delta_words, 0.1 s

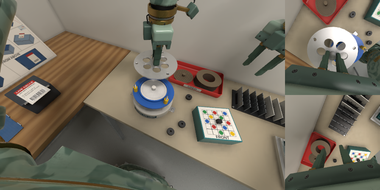R 379 241 280, -1 100 1, 26 1 -96, 42. L 47 235 312, 0 100 2, 5 2 -100, 21. Base. Head 17 56. Camera 408, 0 83 56, 100 0 0

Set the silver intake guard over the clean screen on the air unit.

R right 0 tipaway 0 L left 3 up 1 near 49 ccw 1 close 13 B500500500
